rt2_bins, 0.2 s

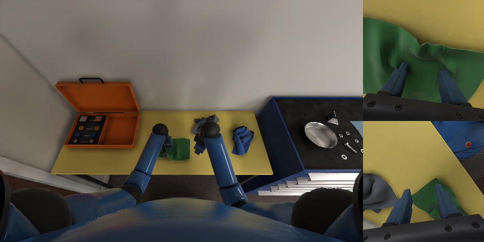R 410 -98 132, 6 8 -99, -84 54 0, 46. L 458 103 14, 0 -1 -100, 0 100 -1, 60. Base. Head 0 57. Camera 99 0 887, 54 0 -84, 0 -100 0

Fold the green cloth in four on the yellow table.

0 128 128 128 128 128 128 131 128 128 128 128 128 128 93 128 128 128 128 128
